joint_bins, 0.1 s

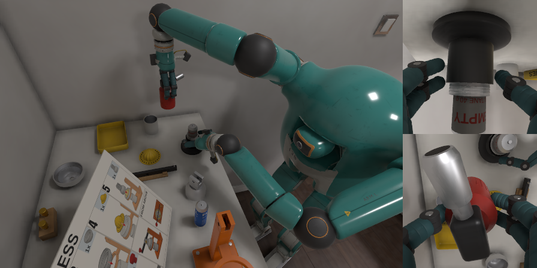R joints 142 8 107 101 -116 -91 -155, 435 -421 233, -1 1 -100, 22 98 1, 44, tips 0 -31 145, 12 30 146, -12 31 146. L joints 87 8 -64 86 -116 44 87, 380 -324 53, -2 -82 -57, 100 -3 1, 56, tips 0 37 145, 12 -36 146, -12 -36 146. Torso joints 418. Camera 734 198 666, -44 -59 -68, -83 55 6

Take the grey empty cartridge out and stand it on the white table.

128 129 128 126 128 128 128 58 128 128 128 128 128 128 128 128 128 139 125 130 124 133 142 132 116 128 128 128 128 128 128 128 128 128 128
